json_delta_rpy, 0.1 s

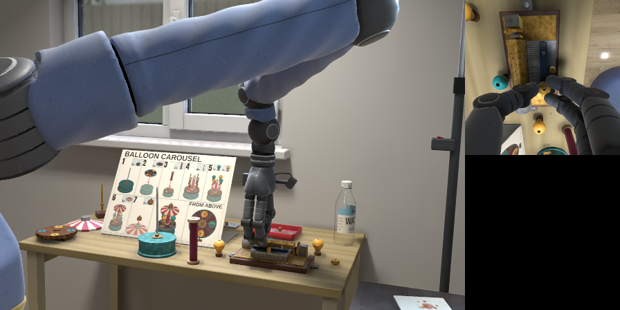R 762 -318 70, 1 1 -100, -100 -2 -1, 9, tips 0 -17 176, 15 14 178, -15 14 178. Camera -419 -803 446, 89 43 -14, 43 -90 2

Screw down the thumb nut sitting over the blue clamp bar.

{"arm": {"position": {"x": 0.5, "y": -0.4, "z": 0.0}, "rotation": {"roll": 0.1, "pitch": 0.0, "yaw": -10.1}, "grip": 0.00}}
